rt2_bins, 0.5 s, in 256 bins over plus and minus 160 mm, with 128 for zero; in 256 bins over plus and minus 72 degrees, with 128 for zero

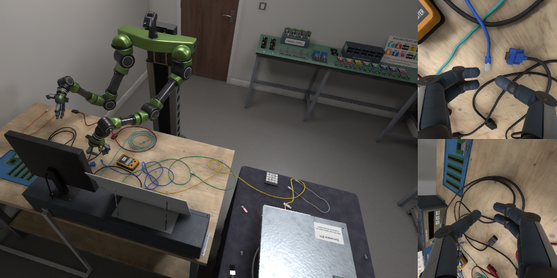R 603 -454 1009, 59 0 -81, -74 -40 -53, 22, tips 0 -20 145, 12 19 146, -12 19 147. L 742 -98 907, 4 -4 -100, 67 -74 5, 24, tips 0 21 130, 12 -20 130, -12 -20 130. Base. Camera 1578 715 2107, -70 -11 -70, -24 97 8

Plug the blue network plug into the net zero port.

0 128 128 128 128 128 128 212 128 128 128 128 128 128 128 128 128 130 129 103 128 128 129 207 128 128 128 128 128 128 128 128 128 128 128 128
